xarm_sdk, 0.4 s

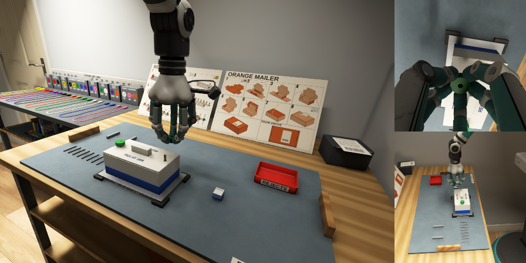R 574 -95 144, 0 0 -100, -55 83 0, 20, tips 0 -17 146, 17 -5 146, 10 15 147, -11 15 147, -16 -5 147. Base. Camera 166 -254 338, 90 21 -38, 25 -97 5
arm.set_servo_cartesian([574.3, -95.4, 143.8, -179.9, -0.1, -146.5])
arm.set_gripper_position(107)
arm.move_thumb(0.0, -17.3, 146.4)
arm.move_index(17.1, -4.9, 146.1)
arm.move_middle(9.8, 14.9, 146.7)
arm.move_ring(-11.1, 15.3, 146.7)
arm.move_little(-16.4, -5.5, 146.7)
base.move(0.0, 0.0, 0.0)

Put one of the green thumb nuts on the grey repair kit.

arm.set_servo_cartesian([617.1, -104.9, 124.9, -179.8, 0.2, -193.6])
arm.set_gripper_position(26)
arm.move_thumb(1.0, -3.8, 138.9)
arm.move_index(2.6, 1.6, 137.6)
arm.move_middle(-1.2, -1.6, 135.2)
arm.move_ring(0.0, -0.7, 134.7)
arm.move_little(2.6, 0.5, 134.7)
